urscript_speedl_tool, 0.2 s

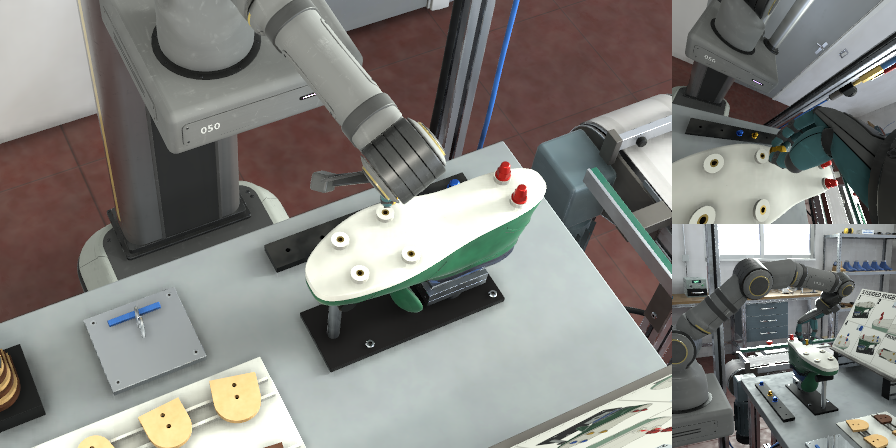R 108 997 762, 0 100 0, 17 0 99, 7, tips 12 29 104, 20 47 105, 5 51 106. Base. Camera 1223, 4 81 58, 100 -5 0

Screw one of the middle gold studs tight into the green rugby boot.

speedl(in_tool([-0.001, 0.001, 0.013, -0.01, 0.02, -0.08]), a=5)
rq_move(255)
set_thumb([0.000, 0.000, 0.000])
set_index([0.000, 0.000, 0.000])
set_middle([0.000, 0.000, 0.000])
set_base([0.000, 0.000, 0.00])
